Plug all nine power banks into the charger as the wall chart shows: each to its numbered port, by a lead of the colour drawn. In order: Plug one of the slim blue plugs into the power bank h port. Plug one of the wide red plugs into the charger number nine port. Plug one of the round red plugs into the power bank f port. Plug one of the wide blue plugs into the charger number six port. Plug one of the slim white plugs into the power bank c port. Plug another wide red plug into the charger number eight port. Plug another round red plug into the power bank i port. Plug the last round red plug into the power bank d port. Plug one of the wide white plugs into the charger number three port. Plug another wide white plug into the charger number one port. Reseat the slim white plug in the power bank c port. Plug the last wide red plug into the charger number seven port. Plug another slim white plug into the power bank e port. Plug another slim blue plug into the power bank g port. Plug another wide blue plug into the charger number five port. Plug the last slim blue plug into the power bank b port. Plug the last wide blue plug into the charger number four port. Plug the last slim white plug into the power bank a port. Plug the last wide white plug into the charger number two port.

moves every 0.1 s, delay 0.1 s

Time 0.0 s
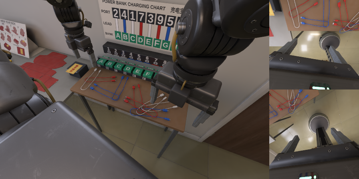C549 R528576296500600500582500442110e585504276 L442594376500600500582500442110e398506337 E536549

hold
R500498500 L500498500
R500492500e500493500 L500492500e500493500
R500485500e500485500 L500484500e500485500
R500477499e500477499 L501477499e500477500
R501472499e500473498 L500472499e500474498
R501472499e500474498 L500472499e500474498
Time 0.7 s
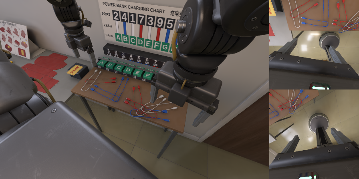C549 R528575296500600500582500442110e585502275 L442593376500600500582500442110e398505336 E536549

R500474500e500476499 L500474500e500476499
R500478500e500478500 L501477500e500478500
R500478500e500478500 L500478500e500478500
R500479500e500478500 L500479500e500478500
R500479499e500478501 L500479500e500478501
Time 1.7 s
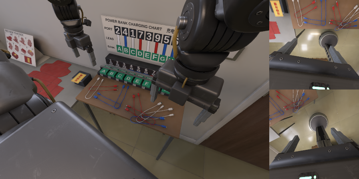C549 R528575296500600500582500442110e585502275 L442593376500600500582500442110e398505336 E536549

L500497500
hold
hold
R501499500
hold
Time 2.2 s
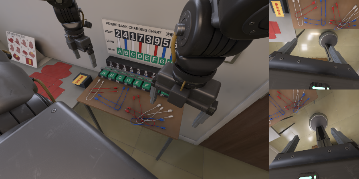C549 R528577296500600500582500442110e585504276 L442594376500600500582500442110e398507337 E536549

hold
B500500505
B500500512
B500500522
B500500531
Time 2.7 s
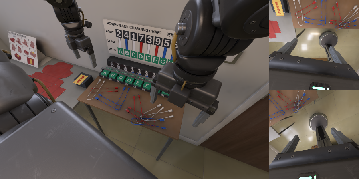C549 R528576296500600500582500442110e585504276 L442594376500600500582500442110e397506337 E536549

L498500499 B500500540
B500500547
R498499500 B500500554
L499499499 B500500560
B500500567
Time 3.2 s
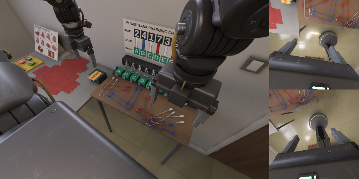C549 R527576296500600500582500442110e584504278 L442594376500600500582500442110e395507334 E536549

B500500572
R499500499 L499500499 B500500577
B500500581
B500500584
L499499499 B500500586
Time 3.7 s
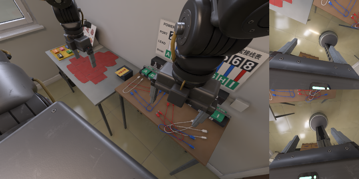C549 R527576296500600500582500442110e585504276 L442594376500600500582500442110e397507336 E536549

B500500588
B500500589
B500500588
B500500586
B500500585
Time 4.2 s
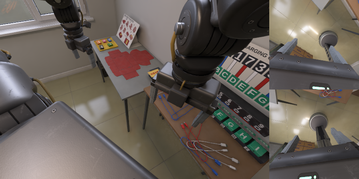C549 R527576296500600500582500442110e584504279 L441594376500600500582500442110e394507333 E536549

B500500582
B500500576
B500500572
B500500567
L502500500 B500500561
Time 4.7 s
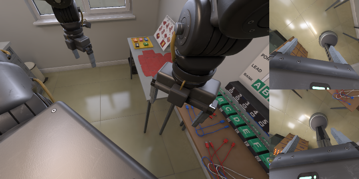C549 R527576296500600500582500442110e584504278 L441594376500600500582500442110e394507334 E536549

B500500553
B500500546
B500500539
L502499499 B500500530
R502500499 B500500522
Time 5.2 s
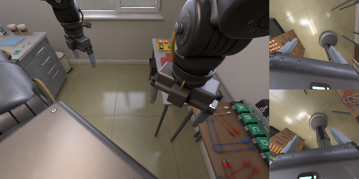C549 R527576296500600500582500442110e585504276 L442594376500600500582500442110e397507337 E536549

L502499500 B500500512
B502500505
B509500500
B520500499
B533500499
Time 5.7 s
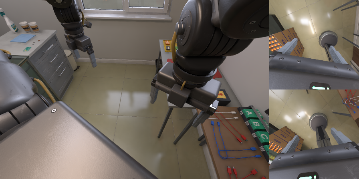C549 R528576297500600500582500442110e586504277 L442594376500600500582500442110e398507338 E536549

B545500499
B554500499
B563500500
B566500500
B570500500
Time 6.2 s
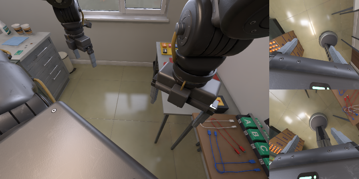C549 R528576296500600500582500442110e585504276 L442594376500600500582500442110e397506337 E536549

B570500500
L501500500 B566500500
B562500500
B554500500
B546500500
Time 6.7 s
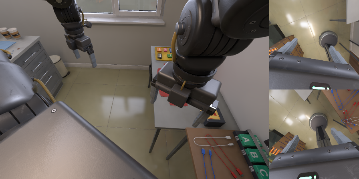C550 R527577296500600500582500442110e586504277 L442594376500600500582500442110e398506338 E536549

B534500500
B521500500
B509500499
B502500494
B499500486
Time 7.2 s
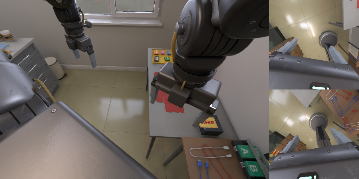C550 R527577296500600499582500442110e584504275 L442595376500600500582500442110e397506336 E536549

B499500475
R503500501 L503500501 B499500465
B500500455
R504501501 L504500502 B500500446
B500500438
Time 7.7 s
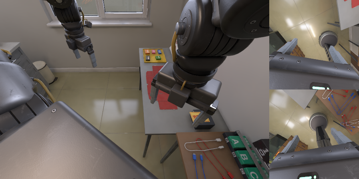C549 R528576296500600500582500442110e586504276 L442594376500600500582500442110e398506337 E536549

L501499498 B500500432
R500499497 B500500426
L501499499 B500500420
B500500418
B500500416
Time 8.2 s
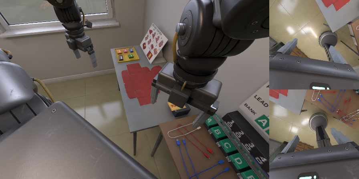C549 R528576296500600500582500442110e586504276 L443594376500600500582500442110e398506337 E536549

B500500412
B500500412
B500500415
B500500417
B500500422
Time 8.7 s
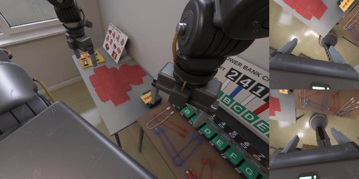C549 R528576296500600500582500442110e587504273 L443594376500600500582500442110e401506340 E536549

B500500427
B500500432
B500500440
L499500499 B500500447
B500500456
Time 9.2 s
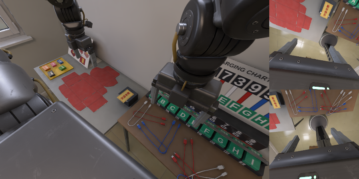C549 R528576296500600500582500442110e585504276 L443594376500600500582500442110e398506337 E536549

B500500466
L498500499 B500500476
B500500486
R498500500 L497500499
hold
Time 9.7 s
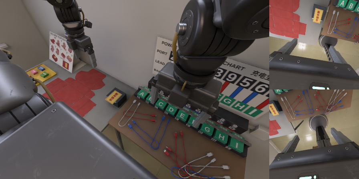C549 R528576296500600500582500442110e585504276 L442594376500600500582500442110e397506337 E536549

L499500500
hold
hold
hold
L500501500
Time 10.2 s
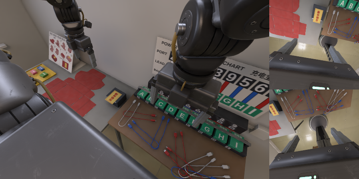C549 R528577296500600500582500442110e585504276 L442594376500600500582500442110e398506337 E536549

L500506501500502498500
L499516504501506494500e489514501
L500530507502510490500e481525501
L502543510504513487500e475536501
L506554510506516484500e472548501
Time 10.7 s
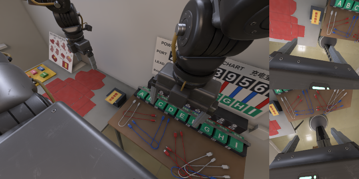C549 R528577296500600500582500442110e585504276 L442600378507600501577495436110e393512337 E536549

L512562508509517481500e470557499
L519568505511518480500e472566499
L527570501513517481500
L533569497515516483500
L537563493516513485500
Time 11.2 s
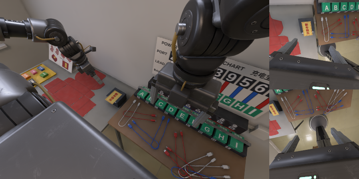C549 R528577296500600500582500442110e586504276 L451634381540591509550487415110e380547337 E536549

L537554491515511488500
L535546489513509490500e500555496
L529535489510506493500e504542498
L521522492507504496500e504524500
L512511495504502498500e502514499
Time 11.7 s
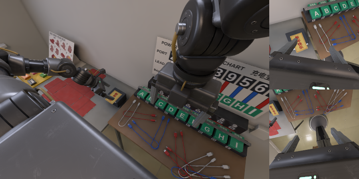C549 R528576296500600500582500442110e585504276 L466657376557580520535498406110e380571336 E536549

L504504498
L501500499
hold
hold
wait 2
R500500500500501501500
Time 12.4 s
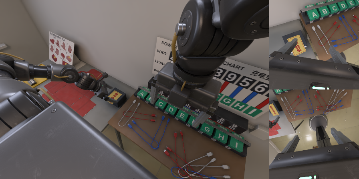C549 R528577296500600500582500442110e585504276 L468659376558579521533500406110e380572336 E536549

R500500501500502502500
R499501502500505504500
R498501503499509507500
R498502504498513510500
R498502506498516512500
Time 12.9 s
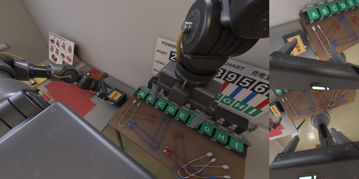C549 R527577297491600499574506433110e591508276 L468659376558579521533500406110e380572336 E536549

R499502508497519515500
R500502510496523517500
R501502511493527519500
R503503513491530521500
R506503515489533522500
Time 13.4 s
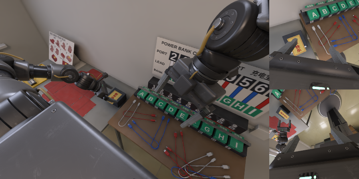C549 R527578302466594499543515411110e603519276 L468659376558579521533500406110e380572336 E536549

R511504517486536523500
R516506518483539525500
R521509519479542526500
R527512519476543527500
R533516519473544528500
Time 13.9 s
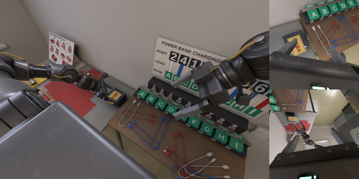C549 R533581311434574509478491403110e624545269 L468659376558579521533500406110e380572336 E536549

R540522518470546529500
R547527516467547529500
R552533511465546529500
R557539506464546530500
R562546500463546531500
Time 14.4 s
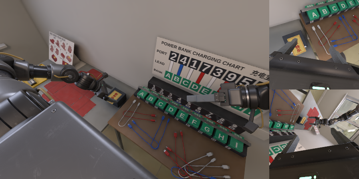C549 R558596319420547538442424472110e640582240 L468659376558579521533500406110e380572336 E536549

R566551493463546531500
R567554484463545530500
R567556476464544530500
R567557468465544529500
R564555461468542528500
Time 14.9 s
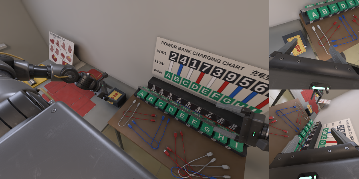C549 R591622310439543566499416554110e642599203 L468659376558579521533500406110e380572336 E536549

R562553455470541526500
R558550450472540524500
R554544447474539522500
R550540445476537520500
R546533446480535518500
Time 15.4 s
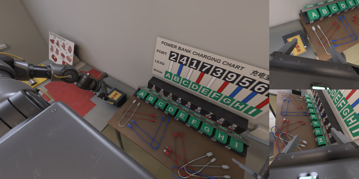C549 R617644289465556575563455563110e640596178 L468659376558579521533500406110e380572336 E536549

R542528446482533516500
R538523449484530513500
R533518454487527511500
R528513459489524509500
R524510464491521508500
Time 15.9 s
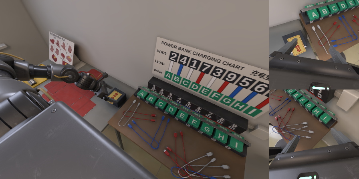C549 R636656264488571569595488529110e638583160 L468659376558579521533500406110e380572336 E536549

R520507470492518506500
R517506475493515505500
R513503480495512503500e499488494
R510502485497509502500e498492494
R506501490498506501500
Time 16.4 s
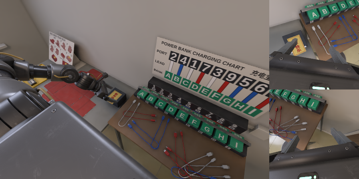C549 R645659250500578562600499502110e638572153 L468659376558579521533500406110e380572336 E536549

R503500495499503501500
hold
hold
R500500501
E490502
E464507
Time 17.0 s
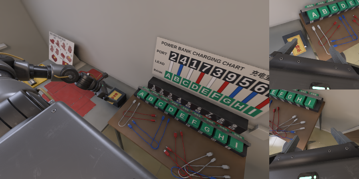C549 R646659249501579562600500499110e638572153 L468659376558579521533500406110e380572336 E535549

E430513
E400519
E387521
E393520
E420515
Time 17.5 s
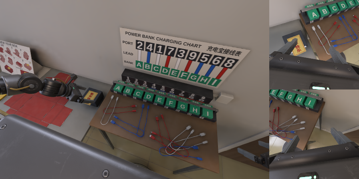C553 R633658297480579558595500532110e657571203 L423658357548579539563500422110e353571290 E516553

hold
hold
hold
hold
hold
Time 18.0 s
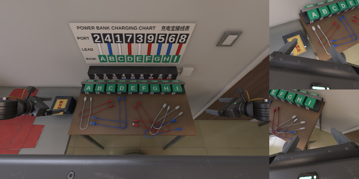C556 R611657331465579551582500557110e660570248 L393657331535579550582500443110e344571248 E500556

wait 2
R488503503500501500460
R475506506500502500460
R460509510499504500460
R453510513499505499500
R447512514499506499460
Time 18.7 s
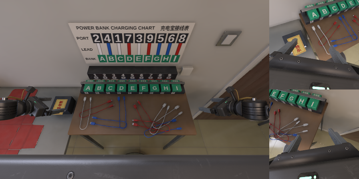C556 R598660335467579552585500553080e656584251 L393657331535579550582500443110e344571248 E500556

R446512514500506499460
R445512514500506500460
R444511514500505500470
R446510514499505500500
R445510514499506500500
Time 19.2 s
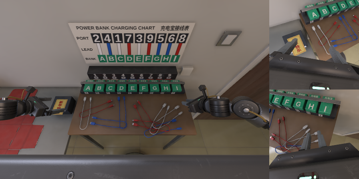C556 R574665341472579554589500546021e645605261 L393657331535579550582500443110e344571248 E500556

R445510514499506500500
R444510514499506499500
R445510514499506499500e451530530
R444510514500505500500e449526527
R444510514500505500500e449524523
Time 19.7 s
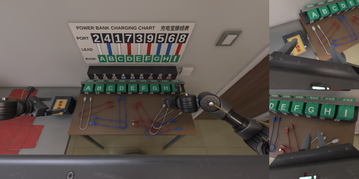C556 R544671348478580555593500536021e617625278 L393657331535579550582500443110e344571247 E500556

R445510514499506500500e448520521
R445510513499506500500e449514522
R445510514499506500500e452507525
R446510514500505499500
R446510514500506500500 L500500500
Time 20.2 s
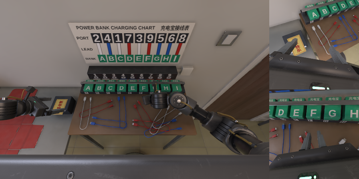C556 R519675355483581556596500528021e597631287 L393657331535579550582500443110e344571247 E500556

R446512513500506500500
R447514513500506500500
R448516513500505500500
R452518512499505500500
R458517511499504500500
